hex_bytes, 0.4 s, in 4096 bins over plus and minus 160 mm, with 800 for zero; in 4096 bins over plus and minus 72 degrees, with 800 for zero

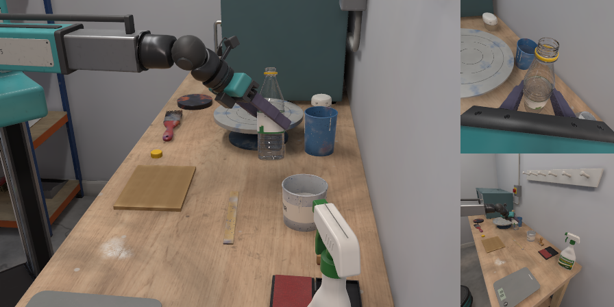R 96 438 1087, 71 68 20, 47 -24 -85, 60. Camera 572, -1 43 90, 100 3 0

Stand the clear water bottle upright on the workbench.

7337E48829328D689D92B
